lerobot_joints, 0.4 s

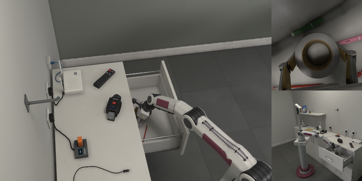R joints 15 86 37 31 40 -66, 805 -111 32, 40 23 -88, 50 -86 0, 112. Camera 88 844 1754, 38 -52 -76, -78 -63 4
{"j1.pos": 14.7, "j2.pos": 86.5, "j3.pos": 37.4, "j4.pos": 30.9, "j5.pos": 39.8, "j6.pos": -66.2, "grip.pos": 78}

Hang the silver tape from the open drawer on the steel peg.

{"j1.pos": 20.5, "j2.pos": 69.1, "j3.pos": 60.8, "j4.pos": 41.1, "j5.pos": 37.6, "j6.pos": -77.5, "grip.pos": 71}
